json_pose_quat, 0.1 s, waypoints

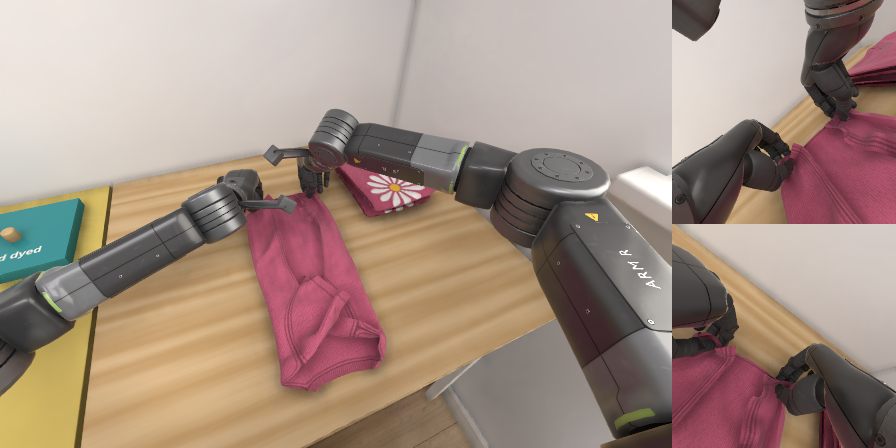R 685 -62 25, -2 2 -100, 98 18 -2, 0, tips 17 44 122, 21 59 126, 4 58 125, -13 52 122, -28 54 110. L 660 58 31, 37 -7 -93, -93 7 -37, 0, tips 17 -44 122, 22 -59 126, 4 -56 125, -13 -51 122, -27 -53 109. Base. Camera 165 -16 479, 67 -14 -73, -18 -98 3
{"right": {"position": [0.685, -0.062, 0.025], "rotation": [0.016, -0.642, -0.767, -0.001], "gripper": 0.000, "thumb": [0.017, 0.044, 0.122], "index": [0.021, 0.059, 0.126], "middle": [0.004, 0.058, 0.125], "ring": [-0.013, 0.052, 0.122], "little": [-0.028, 0.054, 0.110]}, "left": {"position": [0.660, 0.058, 0.031], "rotation": [0.115, -0.666, 0.721, -0.153], "gripper": 0.000, "thumb": [0.017, -0.044, 0.122], "index": [0.022, -0.059, 0.126], "middle": [0.004, -0.056, 0.125], "ring": [-0.013, -0.051, 0.122], "little": [-0.027, -0.053, 0.109]}, "base": [0.000, 0.000, 0.000]}

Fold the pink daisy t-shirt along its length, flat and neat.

{"right": {"position": [0.683, -0.064, 0.035], "rotation": [0.013, -0.638, -0.770, -0.012], "thumb": [0.018, 0.063, 0.113], "index": [0.020, 0.041, 0.119], "middle": [0.005, 0.050, 0.122], "ring": [-0.013, 0.053, 0.122]}, "left": {"position": [0.658, 0.058, 0.040], "rotation": [0.118, -0.651, 0.730, -0.171], "thumb": [0.018, -0.064, 0.113], "index": [0.020, -0.043, 0.119], "middle": [0.004, -0.049, 0.122], "little": [-0.028, -0.054, 0.109]}}
